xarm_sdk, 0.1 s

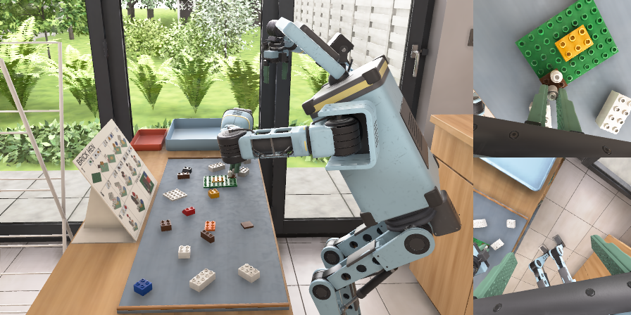R 459 -320 1111, 0 0 -100, -38 -93 0, 110. L 509 23 805, 6 20 -98, 95 -33 -1, 14. Base. Camera -80 1413 1446, 36 -86 -36, -92 -39 0
right.set_servo_cartesian([458.8, -320.2, 1110.6, 180.0, 0.2, -22.2])
right.set_gripper_position(850)
left.set_servo_cartesian([509.2, 23.0, 805.4, -179.5, -12.1, 70.9])
left.set_gripper_position(112)
base.move(0.0, 0.0, 0.0)

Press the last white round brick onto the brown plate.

right.set_servo_cartesian([458.6, -320.0, 1110.3, 180.0, 0.2, -22.2])
left.set_servo_cartesian([510.7, 24.7, 805.4, -179.6, -12.1, 70.9])
left.set_gripper_position(58)
base.move(-0.1, -0.2, 0.0)
